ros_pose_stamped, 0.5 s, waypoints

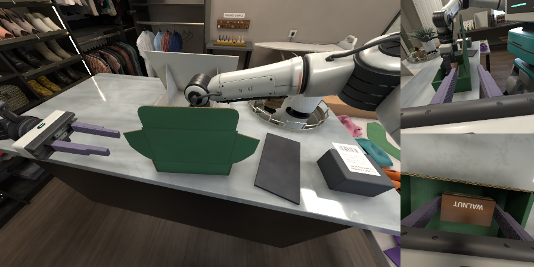R 485 0 16, 8 -1 -100, -6 -100 0, 123. L 398 244 157, -4 -98 -20, -100 5 -3, 50. Base. Head 0 45. Camera 152 0 434, 71 0 -70, 0 -100 0
right_pose: {position: {x: 0.4846, y: -0.0002, z: 0.0162}, orientation: {x: 0.999, y: -0.030, z: 0.042, w: 0.003}}
right_gripper: {position: 0.1225}
left_pose: {position: {x: 0.3976, y: 0.2441, z: 0.1570}, orientation: {x: 0.528, y: -0.568, z: 0.445, w: 0.448}}
left_gripper: {position: 0.0498}
base: {forward: 0.0000, left: 0.0000, turn_left: 0.000}
head: {pan: 0.001, tilt: 0.779}

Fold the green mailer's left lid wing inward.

right_pose: {position: {x: 0.4847, y: -0.0202, z: 0.1162}, orientation: {x: 0.997, y: 0.033, z: 0.064, w: -0.010}}
right_gripper: {position: 0.1085}
left_pose: {position: {x: 0.3969, y: 0.2439, z: 0.1579}, orientation: {x: 0.528, y: -0.568, z: 0.445, w: 0.448}}
head: {pan: -0.005, tilt: 0.777}
